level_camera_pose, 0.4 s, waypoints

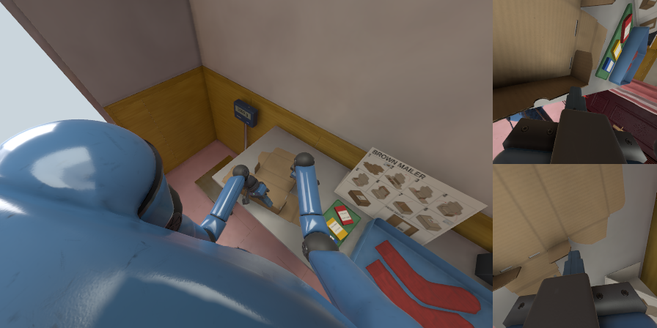R 275 752 443, 18 96 23, 65 -30 70, 0. L 114 776 304, 62 69 -37, 58 -72 -37, 0. Base. Camera 857, 0 82 57, 100 0 0
R569688361518596523565470570000 L529694326562569463558428463000 B500500500

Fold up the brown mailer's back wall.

R572692368517595528550468580000 L529697326560571462560429463000
